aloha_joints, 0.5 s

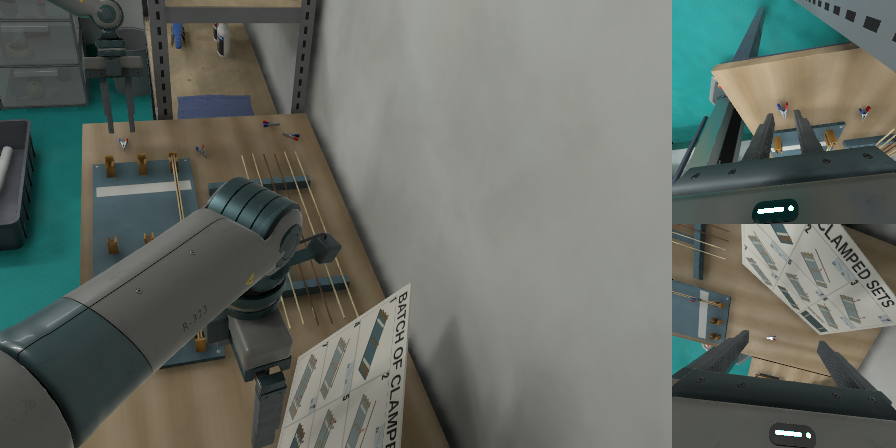R joints -7 97 -1 126 91 -80 37, 396 -493 303, 0 0 -100, 0 -100 0, 128. L joints 9 71 -42 100 -82 59 90, 387 412 41, -6 -50 -86, 99 -13 0, 36. Torso joints 862. Base. Camera 271 -829 917, 38 62 -69, 90 -41 14
[0.164, 1.247, -0.730, 1.750, -1.436, 1.028, 1.578, 0.28, -0.117, 1.687, -0.020, 2.207, 1.584, -1.391, 0.640, 1.00, 0.862, 0.000, 0.000, 0.000]

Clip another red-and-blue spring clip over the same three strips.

[0.165, 1.226, -0.738, 1.722, -1.447, 1.028, 1.564, 0.28, -0.119, 1.688, -0.018, 2.207, 1.584, -1.391, 0.640, 1.00, 0.862, 0.000, 0.000, 0.000]
